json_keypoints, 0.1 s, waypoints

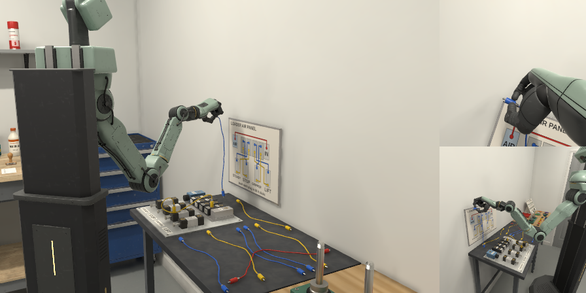R 793 -247 402, 76 -29 -58, 40 -51 76, 0, tips 24 43 129, 24 70 130, 8 54 75, -14 52 67. Base. Camera -1187 -768 651, 95 24 -19, 25 -97 0
{"arm": {"points": [702.2, -212.1, 472.4, 789.2, -241.6, 394.5, 797.2, -252.0, 410.1], "thumb": [23.9, 42.6, 129.1], "index": [24.3, 69.8, 130.2], "middle": [8.1, 54.3, 75.1], "ring": [-13.6, 52.2, 66.9]}, "base": [0.0, 0.0, 0.000]}

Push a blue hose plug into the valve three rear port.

{"arm": {"points": [696.7, -214.7, 468.0, 783.4, -245.0, 390.1, 791.3, -255.3, 405.4], "thumb": [24.7, 48.8, 126.0], "index": [25.3, 63.9, 127.1], "middle": [8.1, 53.8, 75.8], "ring": [-13.6, 51.4, 67.3]}, "base": [0.5, 0.0, 0.001]}
